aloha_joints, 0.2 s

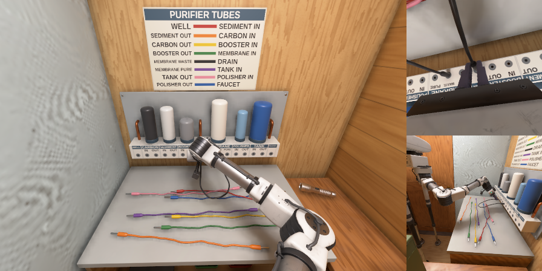R joints 48 80 -78 101 49 -75 50, 909 11 148, 70 1 -72, -2 100 0, 13. Torso joints 660. Base. Head 0 28. Camera 261 0 620, 88 0 -47, 0 -100 0
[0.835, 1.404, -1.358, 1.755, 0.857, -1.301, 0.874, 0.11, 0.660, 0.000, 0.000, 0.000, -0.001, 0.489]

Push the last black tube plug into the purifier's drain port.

[0.815, 1.408, -1.355, 1.711, 0.860, -1.284, 0.857, 0.00, 0.660, 0.000, 0.000, 0.000, 0.001, 0.490]
